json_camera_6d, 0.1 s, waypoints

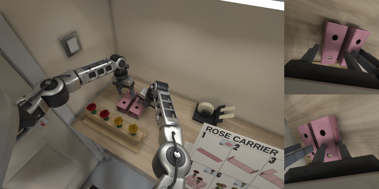R 3 52 733, -34 36 87, 80 59 7, 39. L -89 -1 752, 12 73 68, 88 23 -40, 78. Camera 655, 2 -64 -77
{"right": {"position": [0.003, 0.052, 0.733], "rotation": [0.487, -0.722, 0.491, 0.804, 0.590, 0.070], "gripper": 0.039}, "left": {"position": [-0.089, -0.001, 0.752], "rotation": [0.453, -0.644, 0.616, 0.884, 0.234, -0.405], "gripper": 0.078}}

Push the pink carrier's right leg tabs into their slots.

{"right": {"position": [0.005, 0.052, 0.734], "rotation": [0.479, -0.726, 0.495, 0.811, 0.581, 0.068], "gripper": 0.039}, "left": {"position": [-0.089, 0.032, 0.788], "rotation": [0.437, -0.663, 0.607, 0.895, 0.254, -0.367], "gripper": 0.078}}
